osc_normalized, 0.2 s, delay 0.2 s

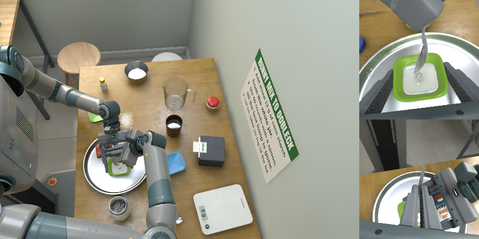R 348 34 173, -63 28 -72, 41 91 0, 5. L 363 22 30, 1 -73 -69, -100 -1 0, 95. Base. Camera 470 -450 1237, 14 48 -87, 98 -19 6

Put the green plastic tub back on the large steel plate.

[0.000, 0.000, 0.000, 0.000, 0.000, 0.000, 1.00, -0.002, 0.000, -0.003, 0.000, 0.000, 0.000, -0.43, 0.000, 0.000, 0.000]
